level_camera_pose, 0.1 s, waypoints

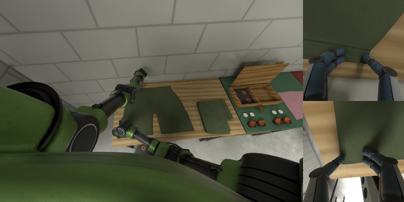R -236 893 153, 1 100 0, 100 -1 8, 43, tips 0 -31 146, 12 29 147, -12 29 147. L -152 893 596, 0 100 0, -100 0 -9, 42, tips 0 30 146, 12 -29 146, -12 -29 146. Base. Camera 912, 0 89 46, 100 0 0
R441723288501600500600499508043t500500500i500500500m500500500 L462723399500600500400500491042t500500500i500500500m500500500 B500500500

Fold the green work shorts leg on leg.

R441724288500600500600500508044i500501501m500501501 L462724399500600500400500491043t500500499
